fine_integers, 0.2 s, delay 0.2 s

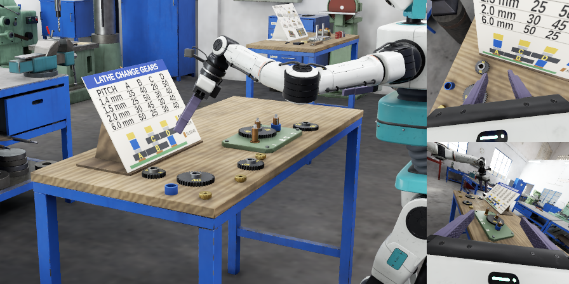R 366 -179 1035, 56 82 -7, 81 -54 22, 128. L 601 449 989, 45 23 -86, 46 -89 0, 56. Base. Camera -395 2007 1441, 48 -84 -26, -87 -50 0
36594,-17877,103537,-16482,-11177,-17293,12800,60138,44907,98865,-28366,-6973,-7693,5570,0,0,0

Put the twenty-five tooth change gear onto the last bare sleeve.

36614,-17884,103557,-16484,-11178,-17290,12800,61696,52691,96151,-27312,-9273,-7294,5570,3,0,1
